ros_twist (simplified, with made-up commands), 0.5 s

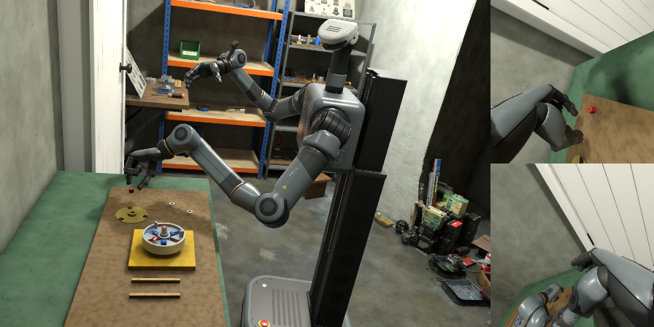R 509 -103 351, -3 92 -39, 100 1 -5, 96, tips 17 -13 122, 29 106 124, 6 107 125, -18 107 121. L 654 235 66, 27 41 -87, -94 30 -15, 15, tips 17 -24 123, 25 -68 125, 6 -44 75, -13 -40 66. Camera 322 1357 648, -1 -92 -38, -99 -5 13

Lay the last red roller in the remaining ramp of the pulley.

right_twist: {linear: {x: 0.000, y: 0.000, z: 0.000}, angular: {x: 0.00, y: 0.00, z: 0.00}}
right_gripper: {position: 0.096}
right_thumb: {thumb_x: 0.000, thumb_y: 0.000, thumb_z: 0.000}
right_index: {index_x: 0.000, index_y: 0.000, index_z: 0.000}
right_middle: {middle_x: 0.000, middle_y: 0.000, middle_z: 0.000}
right_ring: {ring_x: 0.000, ring_y: 0.000, ring_z: 0.000}
left_twist: {linear: {x: 0.025, y: -0.048, z: -0.024}, angular: {x: 0.02, y: 0.00, z: -0.09}}
left_gripper: {position: 0.015}
left_thumb: {thumb_x: 0.000, thumb_y: 0.000, thumb_z: 0.000}
left_index: {index_x: 0.000, index_y: 0.000, index_z: 0.000}
left_middle: {middle_x: 0.000, middle_y: 0.000, middle_z: 0.000}
left_ring: {ring_x: 0.000, ring_y: 0.000, ring_z: 0.000}
